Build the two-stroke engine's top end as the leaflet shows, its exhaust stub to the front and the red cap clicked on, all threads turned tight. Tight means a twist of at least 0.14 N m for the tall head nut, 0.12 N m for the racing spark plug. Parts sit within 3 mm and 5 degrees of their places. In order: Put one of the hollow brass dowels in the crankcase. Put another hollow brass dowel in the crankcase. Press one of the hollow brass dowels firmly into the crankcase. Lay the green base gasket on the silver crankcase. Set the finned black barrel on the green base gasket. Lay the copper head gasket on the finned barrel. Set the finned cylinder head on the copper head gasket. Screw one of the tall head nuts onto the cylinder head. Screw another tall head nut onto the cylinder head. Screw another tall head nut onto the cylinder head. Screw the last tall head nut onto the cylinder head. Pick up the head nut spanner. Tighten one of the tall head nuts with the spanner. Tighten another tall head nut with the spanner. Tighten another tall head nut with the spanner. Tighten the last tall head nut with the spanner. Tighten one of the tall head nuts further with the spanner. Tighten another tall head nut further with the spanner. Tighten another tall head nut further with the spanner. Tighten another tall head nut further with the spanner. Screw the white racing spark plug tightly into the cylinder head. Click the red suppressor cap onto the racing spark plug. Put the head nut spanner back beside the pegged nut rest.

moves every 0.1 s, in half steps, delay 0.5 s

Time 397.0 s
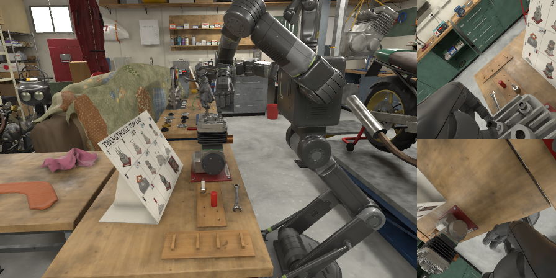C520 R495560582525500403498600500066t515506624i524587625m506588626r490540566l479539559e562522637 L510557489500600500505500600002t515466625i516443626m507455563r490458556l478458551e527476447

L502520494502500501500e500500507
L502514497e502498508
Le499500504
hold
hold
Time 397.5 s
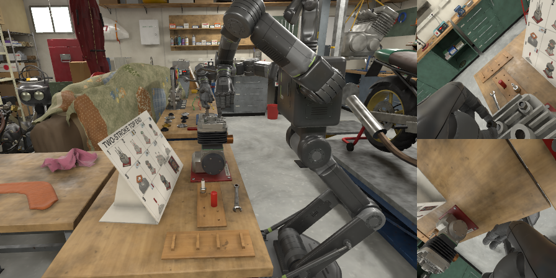C520 R495559582525500403498600500066t515506624i524587625m506588626r490540566l479539559e563523637 L510558489500600500505500600002t515466625i516443626m507455563r490458556l478458551e527476447

hold
L501500498500546500500t502485495i502513495r500499500
L501500498500592500500t502483494i502515494
L502500497500624500500i503515494e517484451
L502500497502626501500t502484495i503516494
L502500497502626501500
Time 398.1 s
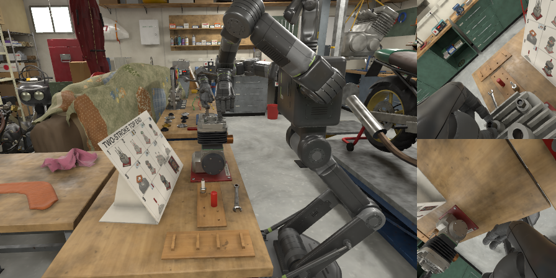C520 R495559582525500403498600500066t515506624i524587625m506588626r490540566l479539559e563522637 L511561489500600501505499600002t515466625i516444626m507455563r490458556l478458551e527476448

L501500498500626500500e520510397
L502500497499628502500
L504498498499626502500e530536371
L504500498502624501500
L504500498502618501500e540554377
